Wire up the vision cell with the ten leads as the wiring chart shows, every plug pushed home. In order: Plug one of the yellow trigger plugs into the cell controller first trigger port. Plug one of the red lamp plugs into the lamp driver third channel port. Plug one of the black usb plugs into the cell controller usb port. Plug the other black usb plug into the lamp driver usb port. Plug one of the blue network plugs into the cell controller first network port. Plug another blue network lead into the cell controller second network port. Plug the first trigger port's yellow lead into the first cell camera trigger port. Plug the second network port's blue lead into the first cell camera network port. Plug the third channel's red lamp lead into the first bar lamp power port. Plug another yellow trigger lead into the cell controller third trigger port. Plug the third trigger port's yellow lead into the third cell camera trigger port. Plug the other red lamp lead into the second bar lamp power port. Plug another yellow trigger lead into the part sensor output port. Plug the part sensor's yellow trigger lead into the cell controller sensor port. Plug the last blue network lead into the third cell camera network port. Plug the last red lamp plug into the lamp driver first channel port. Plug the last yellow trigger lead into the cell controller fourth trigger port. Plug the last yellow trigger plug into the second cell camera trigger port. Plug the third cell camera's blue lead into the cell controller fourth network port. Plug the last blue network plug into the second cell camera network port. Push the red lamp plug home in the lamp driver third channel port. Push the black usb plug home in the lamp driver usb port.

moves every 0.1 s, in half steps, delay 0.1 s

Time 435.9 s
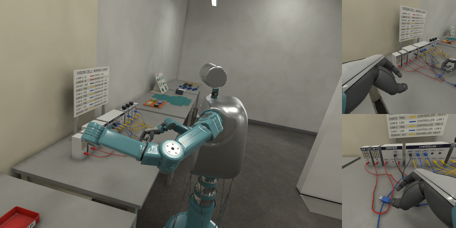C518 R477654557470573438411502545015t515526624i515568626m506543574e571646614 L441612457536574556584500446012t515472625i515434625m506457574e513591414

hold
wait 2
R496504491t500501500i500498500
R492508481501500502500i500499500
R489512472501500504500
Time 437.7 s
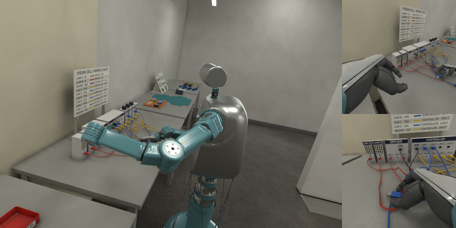C518 R474666548467572439411498546014t515527624i515567626m506543574e571649606 L441612457536574556584500446012t515472625i515434625m506457574e513591414

Rt500504500i500495500
Rt499500500i500498499
Rt500505499i501494498
Rt500501500i500499500
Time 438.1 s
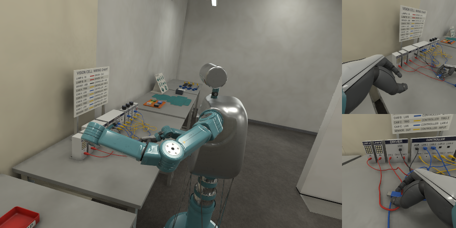C518 R474665548467572439411498546008t515530624i515562625m506543574e571649606 L441612457536574556584500446012t515472625i515434625m506457574e513591414

Rt500503500i500497500
Rt501508498i501491498m500500498
Rt502516495i503483494m500500497
Rt503527489i505474488m500500497
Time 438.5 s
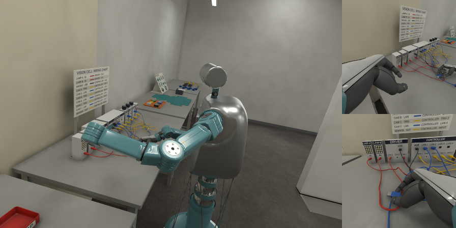C518 R474665548467572439411498546005t515531624i516559625m506543573e571649606 L441612457536574556584500446012t515472625i515434625m506457574e513591414

Rt504532485i506470483m500500497
Rt504533485i506468483m500500497
Rm500500497
R500494500m500500497
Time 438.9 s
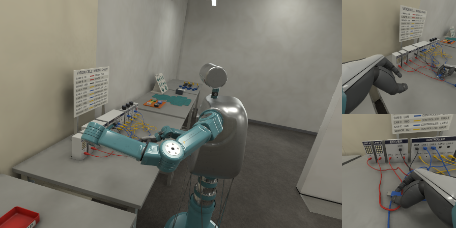C518 R474666548467572439411498546003t515533624i516558625m506543569e571649606 L441612457536574556584500446012t515472625i515434625m506457574e513591414

R500488500m500500497
R500478500
R500470500m500500497
R500462500
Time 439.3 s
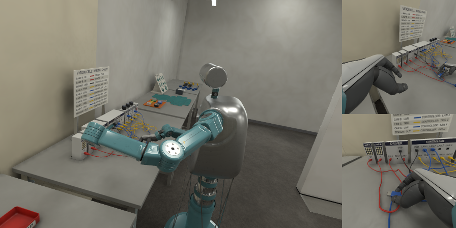C518 R474662548467572439411498546003t515533624i516558625m506543566e571649606 L441612457536574556584500446012t515472625i515434625m506457574e513591414

R500458500
R500464500m500501498
R499472498
R499484498
